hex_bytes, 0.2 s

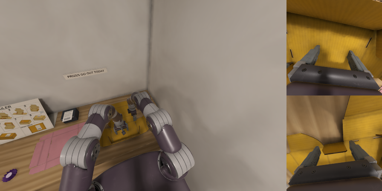R -98 821 534, 0 100 1, 35 1 -94, 94. L -193 848 388, 0 100 0, -94 0 -34, 90. Base. Camera 863, 0 71 71, 100 0 0

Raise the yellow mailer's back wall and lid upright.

8018207FB8008008000007FD7FF80F8008008000B3800800800
